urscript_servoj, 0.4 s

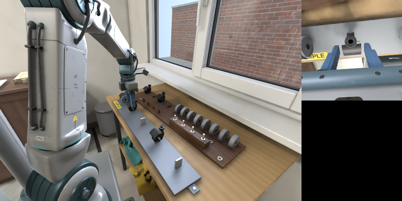R joints -38 13 15 111 -4 57 53, 328 336 73, 0 -1 -100, 5 -100 1, 50. Torso joints 286. Camera 161 -264 407, 37 80 -47, 90 -43 -3
servoj([-0.6629, 0.2239, 0.2702, 1.9439, -0.0739, 0.9890, 0.9195])
rq_move(139)
set_torso([0.286])

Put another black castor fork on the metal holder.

servoj([-0.6754, 0.3338, 0.2710, 1.6685, -0.0990, 1.1564, 0.8933])
rq_move(125)
